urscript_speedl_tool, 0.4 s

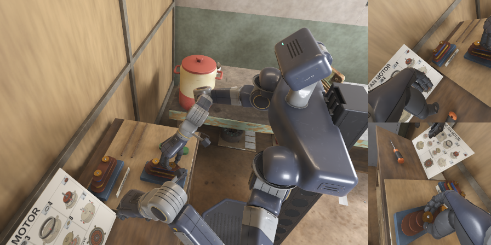R -16 797 591, 0 100 0, -84 0 -54, 21, tips 11 28 124, 24 63 125, 7 65 125, -10 43 55, -22 42 51. L -104 697 334, 1 100 0, 86 0 -52, 40, tips 15 -19 124, 21 -74 126, 4 -74 126, -12 -75 122, -27 -76 110. Base. Camera 912, 3 69 73, 100 -4 0

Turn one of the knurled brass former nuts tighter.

speedl(in_tool([0.000, -0.001, -0.001, 0.01, 0.00, -0.43]), a=5) # right
rq_move(165) # right
set_thumb([0.002, -0.024, 0.002]) # right
set_index([0.000, 0.022, 0.002]) # right
set_middle([0.000, 0.021, 0.002]) # right
set_ring([0.002, -0.001, 0.005]) # right
set_little([-0.001, -0.002, 0.003]) # right
speedl(in_tool([0.000, 0.000, 0.000, 0.00, 0.00, 0.00]), a=5) # left
rq_move(149) # left
set_thumb([0.000, 0.000, 0.000]) # left
set_index([0.000, 0.000, 0.000]) # left
set_middle([0.000, 0.000, 0.000]) # left
set_ring([0.000, 0.000, 0.000]) # left
set_little([0.000, 0.000, 0.000]) # left
set_base([0.000, 0.000, 0.000])
